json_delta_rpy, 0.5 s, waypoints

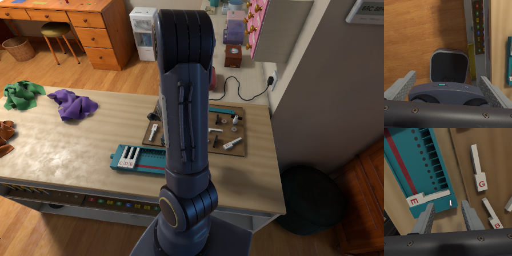R 225 -440 872, 0 0 -100, 2 -100 0, 46. L 374 43 1175, 0 0 -100, 0 -100 0, 110. Base. Head -68 52. Camera -1 -71 1536, 23 -57 -79, -93 -37 0

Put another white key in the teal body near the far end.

{"right": {"position": {"x": -14.8, "y": -162.6, "z": -13.4}, "rotation": {"roll": -0.4, "pitch": 0.3, "yaw": -25.0}, "grip": 0.18}, "left": {"position": {"x": 0.6, "y": -0.9, "z": -0.1}, "rotation": {"roll": 0.0, "pitch": -0.1, "yaw": 0.0}}}
